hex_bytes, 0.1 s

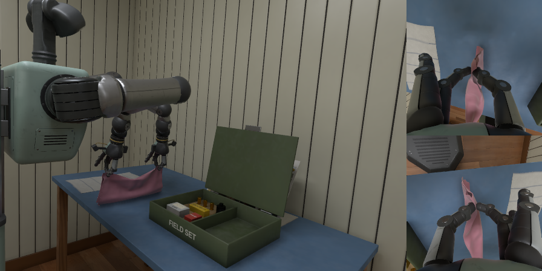R -398 317 1130, -25 96 12, -65 -26 71, 0, tips 0 -5 145, 23 85 142, 0 10 145, -23 78 145. L -205 320 1314, -9 96 25, 68 24 -69, 0, tips 0 5 145, 23 -85 143, 0 -11 146, -23 -87 141. Base. Camera 1266, 1 11 99, 100 -7 0

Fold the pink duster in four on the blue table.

7F67A97F87ED7FB7FBFFF8008008008008008008008008008008008007FC8527FE800800800FFF800800800800800800800800800800800800800800800
